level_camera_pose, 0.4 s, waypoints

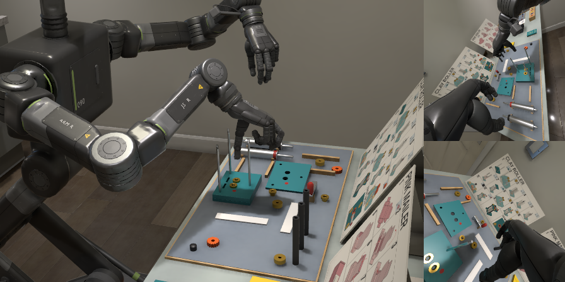R 76 664 1251, 4 98 -20, 100 -4 0, 51, tips 15 -6 124, 16 78 109, 7 44 75, -10 40 66, -22 39 59. L 94 580 1548, -1 100 0, -36 0 93, 48, tips 15 -17 125, 23 -81 125, 6 -79 125, -10 -40 66, -21 -39 60. Base. Camera 821, -3 45 89, 100 6 0
R519666563504598480600496500051t500500500i500500500m500500500r500500500l500500500 L524645637499600500464500593048t500500500i500500500m500500500r500500500l500500500 B500500500

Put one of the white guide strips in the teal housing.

R532677550500600495597498475042t501508500i500496499m499500500r499500500l501500500 L524645637499600500464500593031t501492499i500509500m500509500
